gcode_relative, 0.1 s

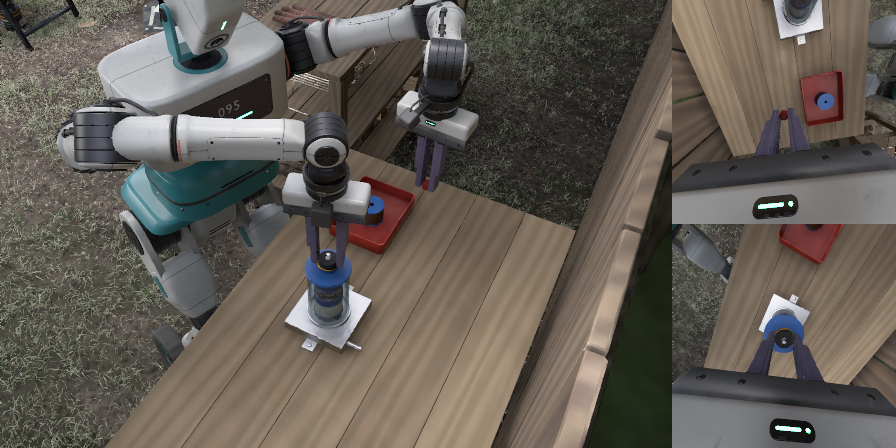R 485 -37 986, 0 1 -100, 79 62 0, 33. L 485 200 1014, 0 0 -100, -95 -30 0, 15. Base. Camera 1009 -464 1819, -51 43 -74, 65 76 0

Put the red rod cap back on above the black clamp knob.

T1 G91 G1 X0.0 Y0.0 Z0.0 A0.0 B0.1 C-0.3 S52.3
T2 G91 G1 X0.0 Y0.0 Z0.0 A0.0 B0.0 C0.0 S0.0
